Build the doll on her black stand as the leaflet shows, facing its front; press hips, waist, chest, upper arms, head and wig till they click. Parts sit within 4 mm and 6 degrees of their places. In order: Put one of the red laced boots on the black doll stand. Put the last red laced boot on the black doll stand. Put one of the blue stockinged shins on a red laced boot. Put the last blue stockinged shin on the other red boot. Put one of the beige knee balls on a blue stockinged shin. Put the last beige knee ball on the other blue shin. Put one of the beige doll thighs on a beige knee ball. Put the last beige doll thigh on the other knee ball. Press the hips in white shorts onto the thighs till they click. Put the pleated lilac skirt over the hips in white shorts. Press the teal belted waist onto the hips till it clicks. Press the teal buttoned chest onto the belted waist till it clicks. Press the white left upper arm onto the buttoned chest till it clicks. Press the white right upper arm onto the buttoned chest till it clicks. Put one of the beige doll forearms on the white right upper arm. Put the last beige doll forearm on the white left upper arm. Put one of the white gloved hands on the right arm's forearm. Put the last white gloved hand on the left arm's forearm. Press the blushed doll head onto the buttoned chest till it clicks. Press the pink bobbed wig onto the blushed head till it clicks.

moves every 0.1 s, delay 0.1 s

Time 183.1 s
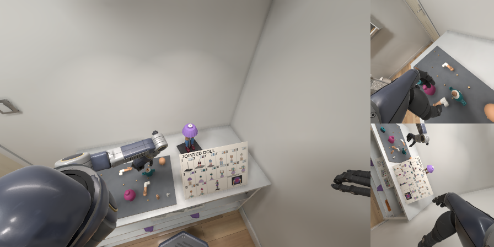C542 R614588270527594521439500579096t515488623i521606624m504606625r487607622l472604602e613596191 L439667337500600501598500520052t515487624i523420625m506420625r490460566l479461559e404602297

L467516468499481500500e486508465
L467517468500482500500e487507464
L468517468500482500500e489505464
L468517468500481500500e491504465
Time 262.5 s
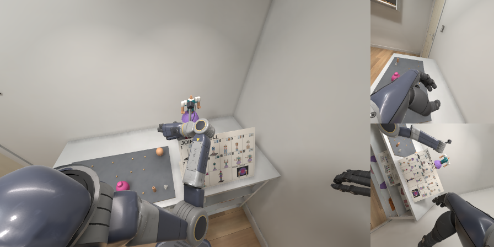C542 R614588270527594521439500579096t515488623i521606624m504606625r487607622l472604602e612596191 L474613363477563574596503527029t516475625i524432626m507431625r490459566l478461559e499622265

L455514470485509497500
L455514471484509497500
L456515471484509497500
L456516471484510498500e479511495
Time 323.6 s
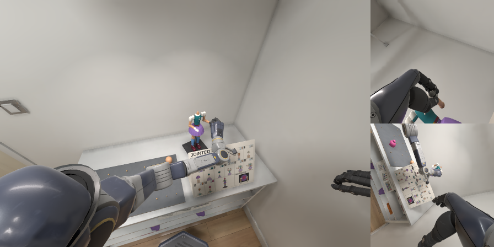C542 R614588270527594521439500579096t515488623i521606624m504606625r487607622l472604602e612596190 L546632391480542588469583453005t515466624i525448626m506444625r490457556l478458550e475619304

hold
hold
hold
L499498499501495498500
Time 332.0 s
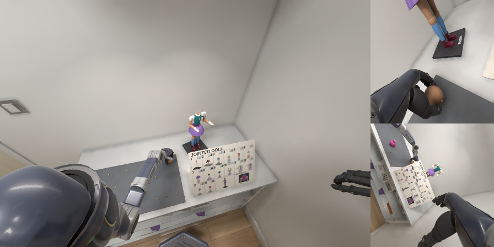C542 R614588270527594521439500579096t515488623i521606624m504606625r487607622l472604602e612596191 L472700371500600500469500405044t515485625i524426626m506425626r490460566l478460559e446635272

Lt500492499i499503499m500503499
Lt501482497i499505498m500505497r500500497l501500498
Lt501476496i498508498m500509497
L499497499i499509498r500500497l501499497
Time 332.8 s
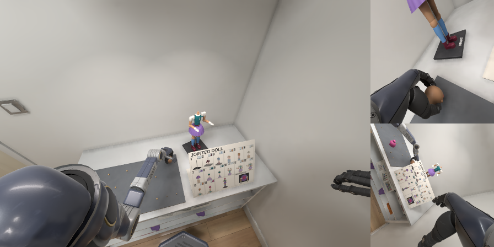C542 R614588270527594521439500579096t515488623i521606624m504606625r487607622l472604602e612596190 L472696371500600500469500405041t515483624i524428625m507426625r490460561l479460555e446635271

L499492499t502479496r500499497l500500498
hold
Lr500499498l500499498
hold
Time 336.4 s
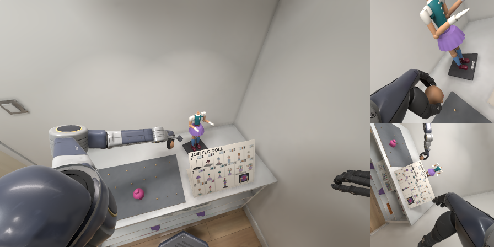C542 R614588270527594521439500579096t515488623i521606624m504606625r487607622l472604602e612596190 L480653376500600500483500401041t515483625i524428625m507426625r490458556l478458551e408575316

L520450513500494500500e514475516
L522452514500494500500e518474517
L523453515500494500500e522478517
L525454517500495500500e525479517
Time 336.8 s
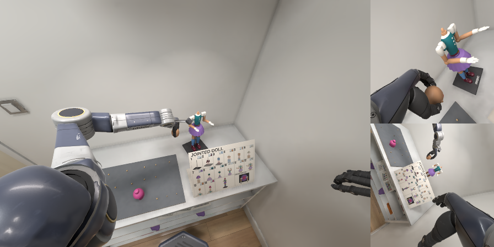C542 R614588270527594521439500579096t515488623i521606624m504606625r487607622l472604602e612596190 L490632382500600500492500400041t515483625i524428625m507426625r490458556l478458551e416564323

L527457518500495500500e529479516
L529459519e532481515
L531461521500499500500e535484514
L533465523e539487513
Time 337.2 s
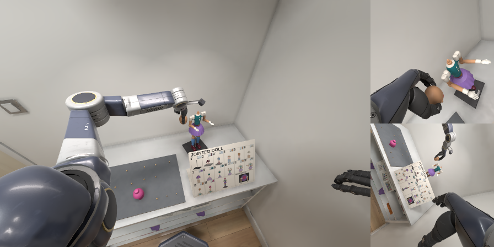C542 R614588270527594521439500579096t515488623i521606624m504606625r487607622l472604602e612596190 L503613391500600500497500400041t515483625i524428625m507426625r490458556l478458551e430555330

L534471524e543492512
L533480523e542497509
L529489522e540499506
L523497518
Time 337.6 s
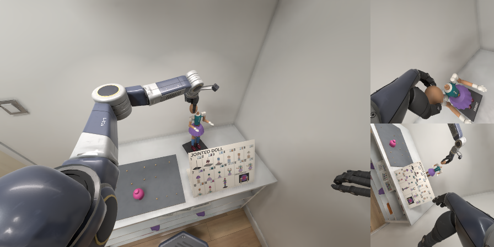C542 R614588270527594521439500579096t515488623i521606624m504606625r487607622l472604602e612596190 L518605401500600499497499400041t515483625i524428625m507426625r490458556l478458551e448553334

L515502512
L507503506
hold
L498499499
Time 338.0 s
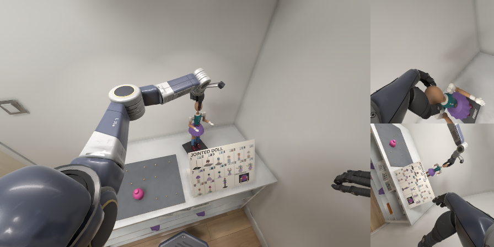C542 R614588270527594521439500579096t515488623i521606624m504606625r487607622l472604602e612596190 L523606405500600500497500400041t515483625i524428625m507426625r490458556l478458551e455555334

hold
hold
hold
L498502499500499499500
L498504499
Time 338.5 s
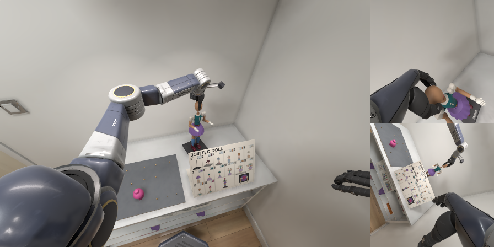C542 R614588270527594521439500579096t515488623i521606624m504606625r487607622l472604602e612596190 L522606405500600500497500400041t515483625i524428625m507426625r490458556l478458551e454555334

L498506499
L498508498
L498509498
L498508499
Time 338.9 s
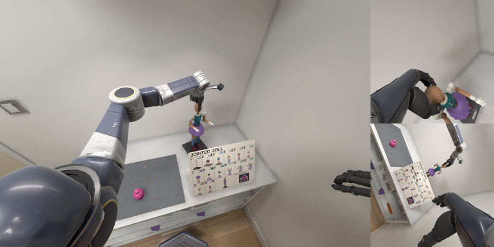C542 R614588270527594521439500579096t515488623i521606624m504606625r487607622l472604602e612596190 L522609405501600500498500400041t516483625i524428625m507426625r490458556l478458551e454557334

Lt503479496i498511498m499510498r500499500
hold
hold
hold
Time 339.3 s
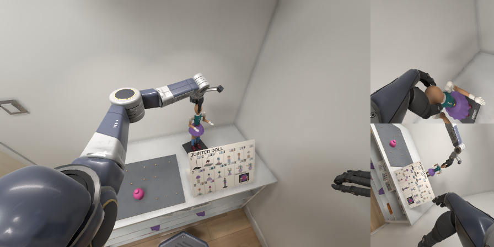C542 R614588270527594521439500579096t515488623i521606624m504606625r487607622l472604602e612596190 L522610405501600500498500400041t517483625i524428626m506427625r490457556l478458551e454557334

L499504499t501477495
L499506498
L499508498
L498509499
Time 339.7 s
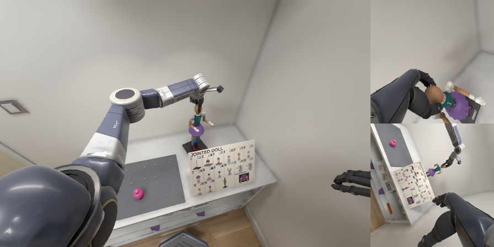C542 R614588270527594521439500579096t515488623i521606624m504606625r487607622l472604602e612596191 L522611405501600501498501400041t517483624i524427626m506427625r490457556l478458551e454558335

L498509499t500478495i499512497
L498508499
L498501499
L498495499
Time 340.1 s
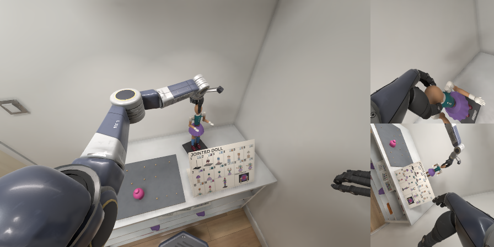C542 R614588270527594521439499579096t515488623i521606624m504606625r487607622l472604602e612596191 L522611405501600501498501400040t517483624i524428625m506427625r490457556l478458551e454558335

L499494499t499478495
hold
hold
hold
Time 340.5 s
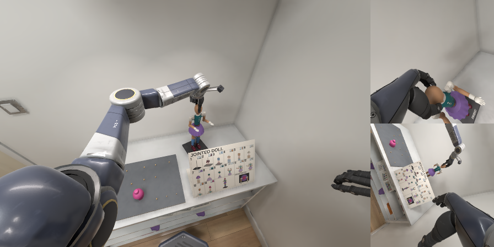C542 R614588270527594521439500579096t515488623i521606624m504606625r487607622l472604602e612596190 L522610404501600500498500400041t517483624i524428625m506427626r490457556l478458551e454557334

Lt499483497i499509499m500508498
Lt499494499i500503499m500503499
Lt500501500i500499500m500499500
Lt500502500i500498500m500498500
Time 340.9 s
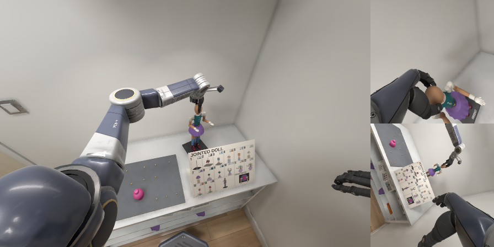C542 R614588270527594521439500579096t515488623i521606624m504606625r487607622l472604602e612596190 L522610404501600500498500400043t516484624i525427625m506426626r490457556l478458551e454557334

Lt500503500i500497500m500497500
Lt500504500i500496500m500496500
Lt499506500i500491500m500491500r500502503l500502503
Lt499504500i499492500r500501503l500501503
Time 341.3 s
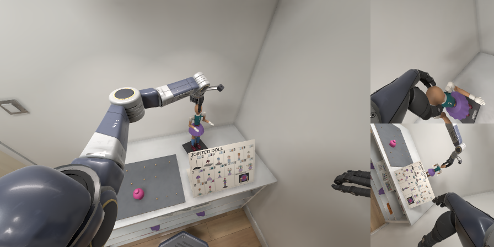C542 R614588270527594521439500579096t515488623i521606624m504606625r487607622l472604602e612596190 L522609405501600500498500400052t516489624i525422626m506421626r490457557l478458552e454557334

Lt499502500m500495499r500502506l500501504
hold
L498497498l501502504
L496487497500504500500m501500500r500500502e495492499
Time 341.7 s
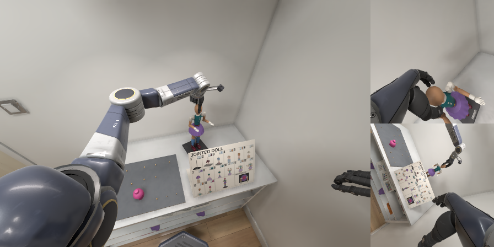C542 R614588270527594521439500579096t515488623i521606624m504606625r487607622l472604602e612596190 L522609404501600500498500400060t515491624i524416625m506416625r490459562l478460556e454557334

L493477495500508499500r500500502l501501503e486488498
L486475488500512498500r500500502e473490497
L479479480500515497500r500500502e460494494
L472490474499517497500
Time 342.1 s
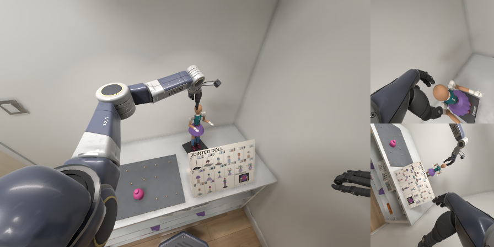C542 R614588270527594521439500579096t515488623i521606624m504606625r487607622l472604602e612596190 L517599399503600500481501402060t515491624i524416625m507416625r490459565l479461559e441552332

L467502469499518497500t500496500i500504500m500504500
L464512466499518497500t500495500i500505500m500505500
L464518465498518497500i500505500m500505500e450518477
L465522465498517498500t500496500i500505500m500505500
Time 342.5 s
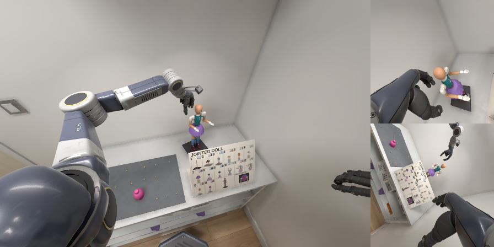C542 R614588270527594521439500579096t515488623i521606624m504606625r487607622l472604602e612596190 L503603386507600497455501411051t515487625i524421625m507420625r490459565l479461559e418558325

L465524466498516498500t500496500i500505500m500505500
L466526467498515498500t500496500
L466528467498514498500t499500500i500501500m499500500e467525466
L467529467498514498500t500495499i500503499m500502499e472524465
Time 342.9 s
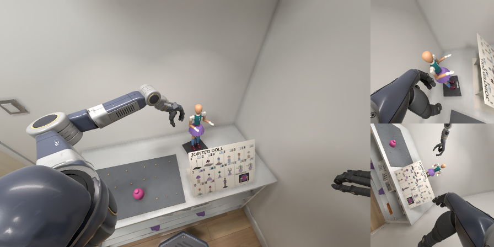C542 R614588270527594521439500579096t515488623i521606624m504606625r487607622l472604602e613596190 L487615371508599494436501423043t515483625i524425626m506425625r490459565l479461559e401570311

L468529468498514498500t500498500i500501500m500501500e477524465
L469530469498514499500t500496500i500502500m500502500
L469531469498513499500t500501500i500499500m500499500
L469531470498513499500t500501500i500499500m500500501
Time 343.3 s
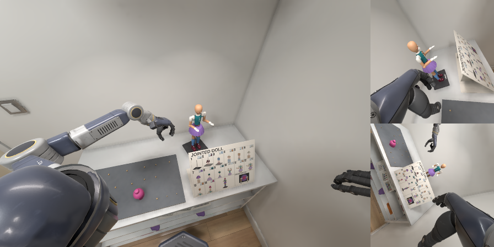C542 R614588270527594521439500579096t515488623i521606624m504606625r487607622l472604602e613596190 L473628358509599489421501438038t515480624i524427625m506426625r490459565l479461559e392581294

L469531470498514499500t500501500
L470532470498513500500e494517469
L470533470498513500500e496514471
L470534471498514499500m500500499e499514474
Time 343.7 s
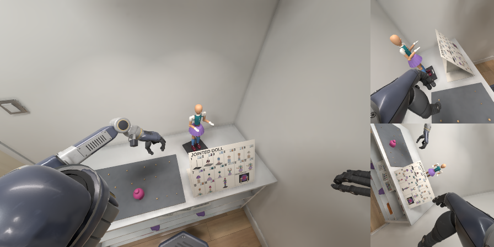C542 R614588270527594521439500579096t515488623i521606624m504606625r487607622l472604602e613596191 L460643345508599485411500455040t515481624i524426625m506426626r490459565l479461559e389590279

L471534471498514499500e501513478
L471534471498513500500e501511480
L471535472498513500500e502509484
L472535473498514500500
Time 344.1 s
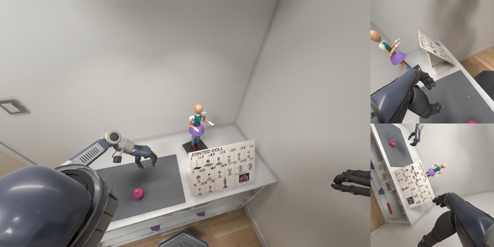C542 R614588270527594521439500579096t515488623i521606624m504606625r487607622l472604602e613596191 L447659333506598481403500474040t515481624i524426625m506426625r490459565l479461559e389595269

L473536473498515500500
L474537473497515500500
L475536475497515501500
L479532479498515501500e503504506
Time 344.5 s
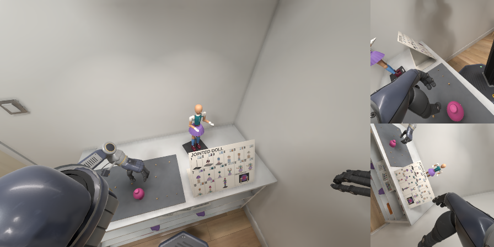C542 R614588270527594521439500579096t515488623i521606624m504606625r487607622l472604602e613596191 L435675321501597476400500497040t515481624i524426625m506426625r490459565l479461559e391600267

L485527484498514500500e503503510
L491520490499510500500e504505511
L496513495499507501500
L498506498499504501500
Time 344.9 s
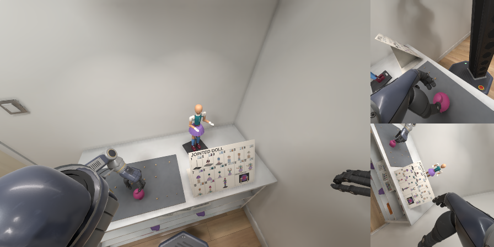C542 R614588270527594521439500579096t515488623i521606624m504606625r487607622l472604602e613596191 L430685316497597474401500513040t515481624i524426625m506426625r490459565l479461559e393601271

L499501499
hold
L499499499501500500500
hold
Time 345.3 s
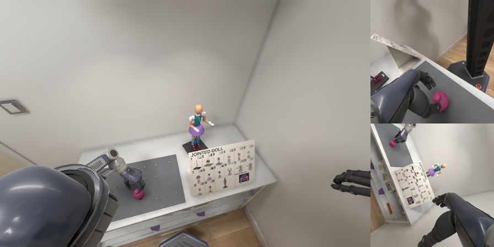C542 R614588270527594521439500579096t515488623i521606624m504606625r487607622l472604602e613596191 L430685316496597474401500514040t515481624i524426625m506426625r490459565l479461559e393601271

hold
hold
L500506500
L500513499
L501514499
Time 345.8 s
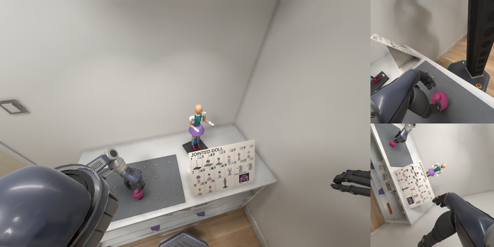C542 R614588270527594521439500579096t515488623i521606624m504606625r487607622l472604602e613596191 L430687317496597474401500515040t515481624i524426625m506426625r490459565l479461559e394603272

L500513499
L500509499
L500505499
hold
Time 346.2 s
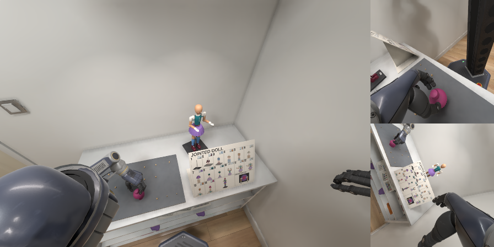C542 R614588270527594521439500579096t515488623i521606624m504606625r487607622l472604602e613596191 L430692316496597474401500514040t515481624i524426625m506426625r490459565l479461559e396605273

L500501500
Lt500496500i500504500m500504500
Lt500495500i500505500
L499499499m500504500
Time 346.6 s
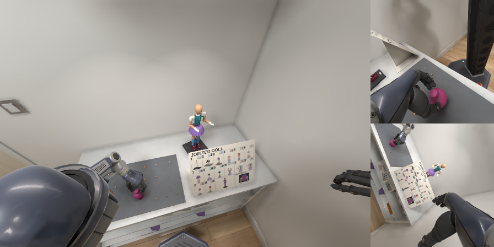C542 R614588270527594521439500579096t515488623i521606624m504606625r487607622l472604602e613596191 L430693317496597474401500514036t515479624i524428625m506428625r490459565l479461559e396605273

Lt500496500i500505500m500504500
Lt500496500i500505500m500504500
Lt500496500i500505500m500504500
Lt500496500i500505500m500504500
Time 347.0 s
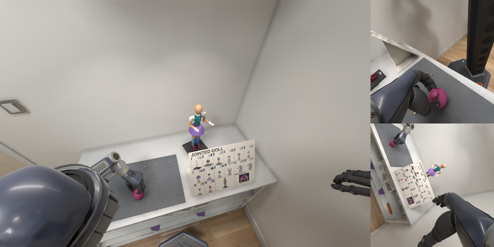C542 R614588270527594521439500579096t515488623i521606624m504606625r487607622l472604602e613596191 L430692316496597475401500514026t515474624i524434625m506433625r490459565l479461559e396605273

Lt500496500i500505500m500504500
Lt500501500i500500499m500504500
Li500499500m500505500
L500500499t500493498i499504499m500501499
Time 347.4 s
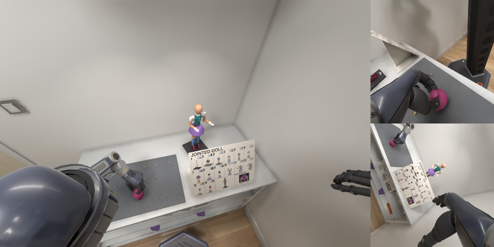C542 R614588270527594521439500579096t515488623i521606624m504606625r487607622l472604602e613596191 L430692316496597474401500514023t515474625i524436625m506437625r490459565l479461559e396605273

Lt501487497i499507499m500502499r500500498l500500498
L500499499t500488498i499506499m500501499r500500497l501500497
L500494499m500503499
L500489499t501490497i499507498m500504498r500500497l501499497
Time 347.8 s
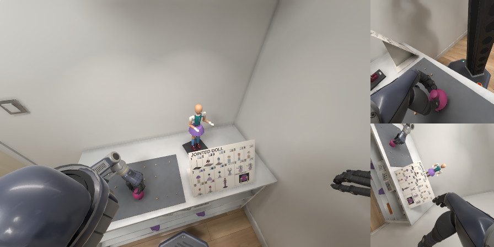C542 R614588270527594521439500579096t515488623i521606624m504606625r487607622l472604602e613596191 L430692316496597474401500514020t515472624i524436626m506436625r490459563l479461557e395605272

L499484499r500500497e493490498
L500481499t502489497l500500498
L500487499r500499497l500500498
Ll500500498
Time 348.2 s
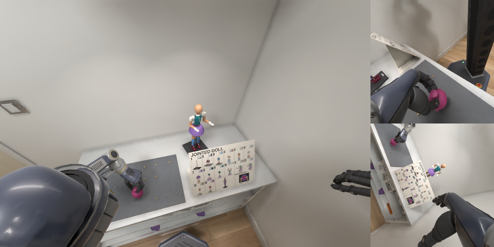C542 R614589270527594521439500579096t515488623i521606624m504606625r487607622l472604602e613596191 L430685316496597475401500514020t515472624i524437626m507436625r490460560l479460554e393601271

Lm499504498r500499497l500499498
Lt502488497i499507498l500499498
L500498500m500505498r500499498
L502491502500496500500t502487497i499508498l500499499
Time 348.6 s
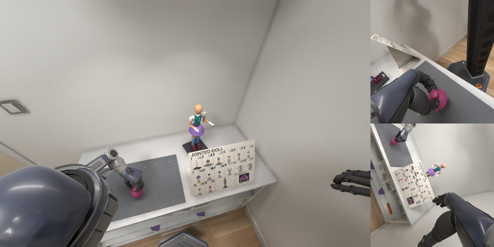C542 R614589270527594521439500579096t515488623i521606624m504606625r487607622l472604602e613596191 L430685316496597474401500514020t515472624i524437626m506437624r490458557l478459552e393601271

L505483505500492500500r500499499
L511473511500488500500
L517466517499486499500e494491499
L521462522499486499500t501486496
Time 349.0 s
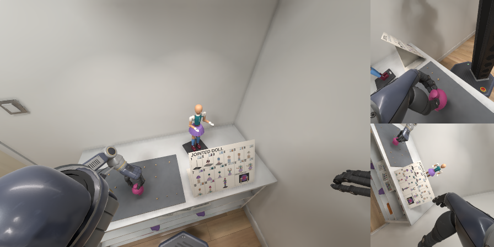C542 R614588270527594521439500579096t515488623i521606624m504606625r487607622l472604602e613596191 L434676320500597474400500500020t515472624i524437626m507437625r490457556l478458551e391598269

L523462524500487500500i498509497
L524463525500487500500t502486496
L525463525500488499500e498490514
L525464525500488499500e498488517
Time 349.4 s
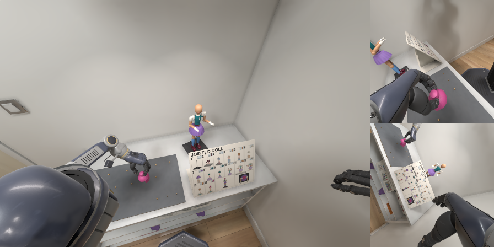C542 R614588270527594521439500579096t515488623i521606624m504606625r487607622l472604602e613596191 L445659331505596473402500480020t515471624i524437626m507437625r490457556l478458551e389594274

L525465525500488499500e499488519
L526465526500488500500
L526465526500489500500
L526465526500489499500
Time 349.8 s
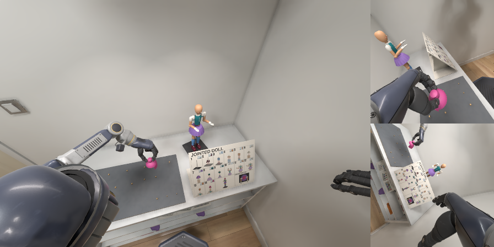C542 R614588270527594521439500579096t515488623i521606624m504606625r487607622l472604602e613596191 L457643343510596474407500463020t515472624i524437626m507437625r490457556l478458551e390589283

L527466526500488499500e504484526
L527466527500488499500e505481527
L527466527500489499500e508479529
L527467527500489500500
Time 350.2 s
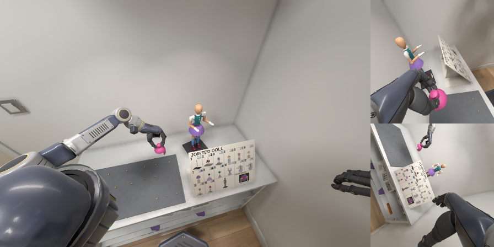C542 R614588270527594521439500579096t515488623i521606624m504606625r487607622l472604602e613596191 L469628355515596476415501448020t515472624i524437626m507437625r490457556l478458551e392580296

L527468527501489500500
L527468527501489499500
L527468527500489499500e517477528
L529469527500488500500e519475527
